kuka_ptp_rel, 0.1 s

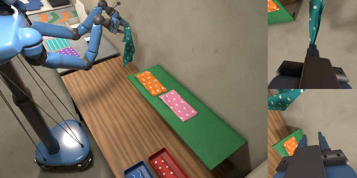R joints -13 48 110 -11 -98 -85, 711 -115 659, 86 0 -50, 50 1 86, 41. L joints -7 60 74 13 -88 168, 812 76 605, 68 -31 -67, 41 91 0, 2. Torso joints 844. Base. Camera 84 -1242 1348, 38 59 -72, 85 -52 2

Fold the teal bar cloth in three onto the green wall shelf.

L: GRIP(0.5)
